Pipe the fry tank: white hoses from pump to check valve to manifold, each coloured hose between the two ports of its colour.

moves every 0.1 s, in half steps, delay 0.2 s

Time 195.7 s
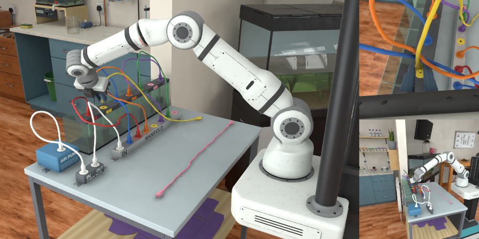C524 R433623567516577562597500475014e524541501

hold
hold
hold
hold
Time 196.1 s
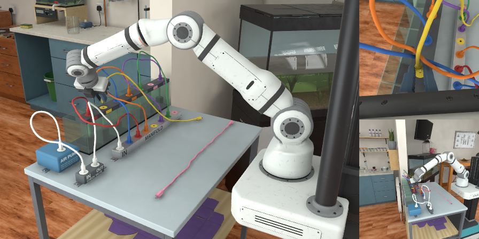C524 R433623566516577562597500475014e524541501

hold
hold
hold
hold
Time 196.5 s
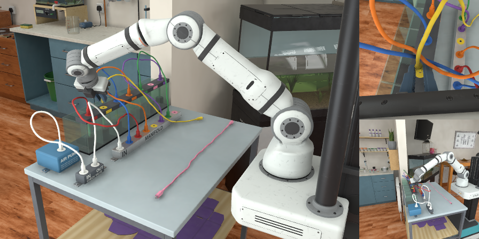C524 R433623566516577562597500475014e524541501

hold
hold
hold
hold
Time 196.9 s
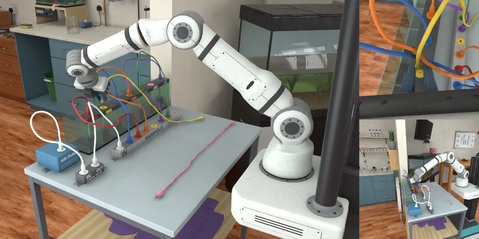C524 R433623566516577562597500475014e524541501

hold
hold
hold
R581530478
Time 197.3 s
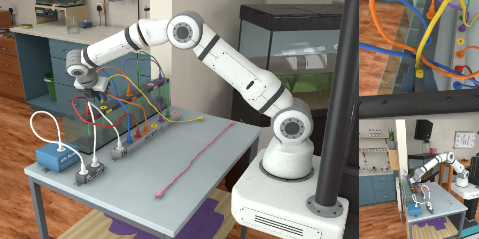C524 R433623566516577562597500475014e524541501

R581536478
R579540477
R579542477
R579542477
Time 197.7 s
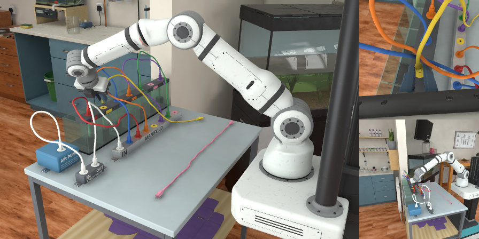C524 R433623566516577562597500475014e524542501

R579542477
R579542477
R579542477
R581542478
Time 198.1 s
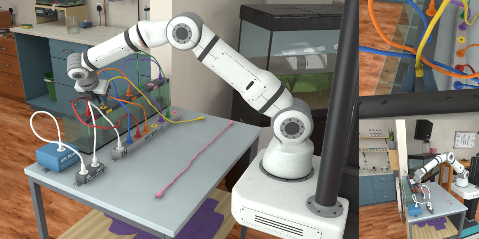C524 R433626566516577562597500475014e523542501

R581546478
R581548478
R581550478
R581552478
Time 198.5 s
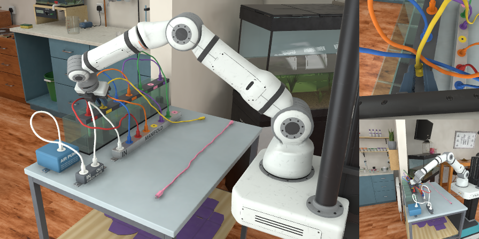C524 R433627566515576563597501475014e523543501

hold
R581544478
hold
hold
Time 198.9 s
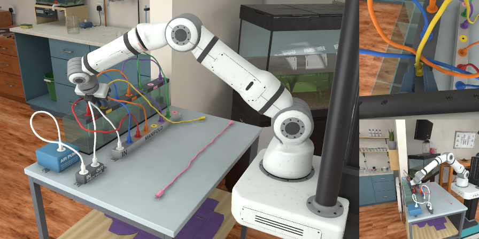C524 R433628566515576563597501476014e522543501

hold
hold
R581540478
R581534478492502479512
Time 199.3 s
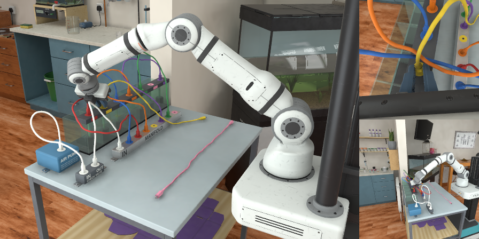C524 R433628566515576563597501476014e522543501

hold
hold
hold
hold
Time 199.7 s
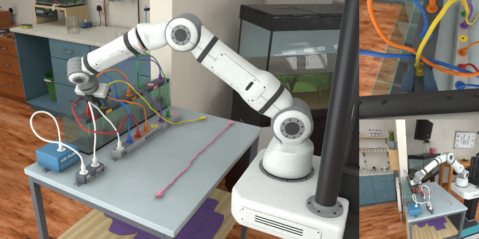C524 R433628566516576563597500475018e523543501

hold
hold
hold
R575510465
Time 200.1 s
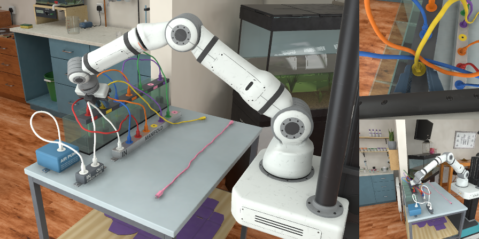C524 R434629566516577562597500475026e523543501

R569486446499500478500
R563460427
R564448417497498477500
R565438413493492473500
R571436414490488469500
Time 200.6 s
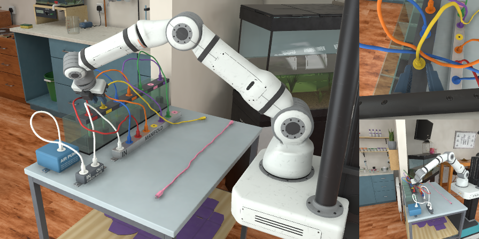C524 R431619559516576562597500475026e524540496

R576440421486482462500
R585446432483476458500
R596456443481472455500
R604464454479472455500
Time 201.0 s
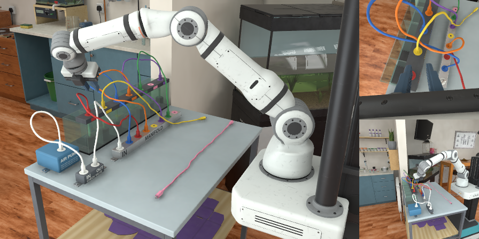C524 R429602545516579559598491485026e527536491

R615476468481474457500
R621484480481474459500
R628492491481474459500
R631498500481474459500
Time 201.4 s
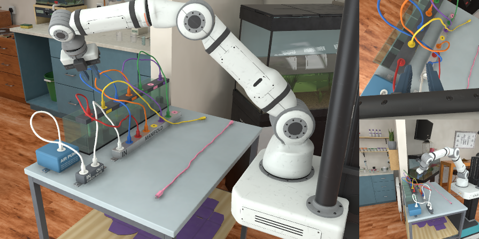C524 R435591539518583553597475507026e533530490

R634508510480472461500
R637512517480472463500
R638516523480474465500
R634522528482474466500
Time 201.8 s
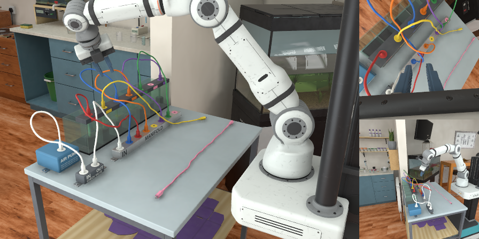C524 R448588543522586546588462529026e544522492

R631528534482474466500
R631532536480474467500
R628534538480474467500
R622538541482472470500
